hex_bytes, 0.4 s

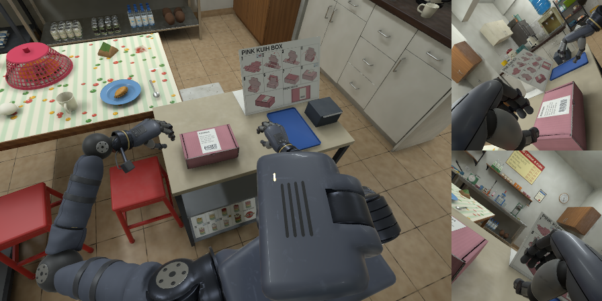R 158 693 588, -23 77 60, -28 -64 71, 25, tips 16 26 124, 21 66 125, 4 67 126, -12 67 122, -28 69 109. L -182 622 500, 37 86 34, -64 50 -58, 22, tips 15 -28 125, 21 -64 125, 4 -65 125, -12 -66 122, -27 -68 110. Base. Camera 1596, 2 80 60, 100 -3 0

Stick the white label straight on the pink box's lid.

6C18627C5800800800BB98008008008008008008008008008008008008008008007958C471B800800800C70800800800800800800800800800800800800800800800800800800
